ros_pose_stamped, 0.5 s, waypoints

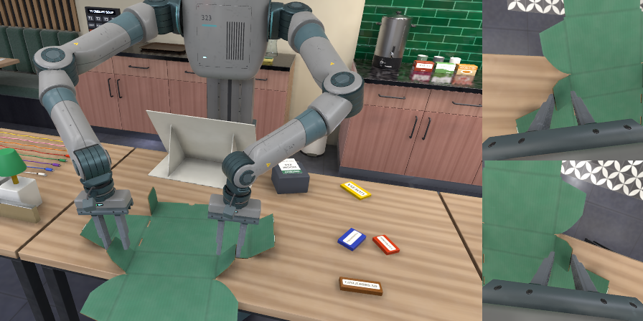R 677 -208 63, -1 9 -100, 6 -99 -9, 41. L 659 100 64, 1 -9 -100, 6 -99 9, 41. Base. Camera 1335 181 724, -87 -7 -48, -11 99 4
right_pose: {position: {x: 0.6772, y: -0.2083, z: 0.0627}, orientation: {x: -0.999, y: -0.033, z: 0.003, w: 0.043}}
right_gripper: {position: 0.0407}
left_pose: {position: {x: 0.6589, y: 0.0996, z: 0.0639}, orientation: {x: 0.999, y: 0.030, z: 0.003, w: 0.043}}
left_gripper: {position: 0.0413}
base: {forward: 0.0000, left: 0.0000, turn_left: 0.000}

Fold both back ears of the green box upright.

right_pose: {position: {x: 0.6728, y: -0.1399, z: 0.0699}, orientation: {x: -0.995, y: -0.034, z: 0.005, w: 0.093}}
right_gripper: {position: 0.0399}
left_pose: {position: {x: 0.6628, y: 0.0309, z: 0.0715}, orientation: {x: 0.995, y: 0.028, z: 0.003, w: 0.092}}
left_gripper: {position: 0.0403}
base: {forward: 0.0000, left: 0.0001, turn_left: 0.000}
